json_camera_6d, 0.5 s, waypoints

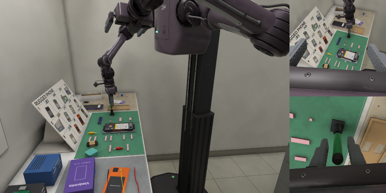R -228 44 1279, 5 93 35, -39 -31 87, 34. L -74 -233 662, -42 16 89, 90 -2 43, 110. Base. Camera 562, 0 -94 -34
{"right": {"position": [-0.228, 0.044, 1.279], "rotation": [-0.921, 0.177, -0.347, -0.387, -0.309, 0.869], "gripper": 0.034}, "left": {"position": [-0.074, -0.233, 0.662], "rotation": [-0.089, -0.987, 0.135, 0.902, -0.022, 0.431], "gripper": 0.110}, "base": [0.000, 0.000, 0.000]}

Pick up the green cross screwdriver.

{"right": {"position": [-0.228, 0.024, 1.272], "rotation": [-0.921, 0.182, -0.345, -0.387, -0.310, 0.868], "gripper": 0.034}, "left": {"position": [-0.074, -0.233, 0.662], "rotation": [-0.088, -0.987, 0.135, 0.902, -0.021, 0.431], "gripper": 0.110}, "base": [0.000, 0.000, 0.000]}
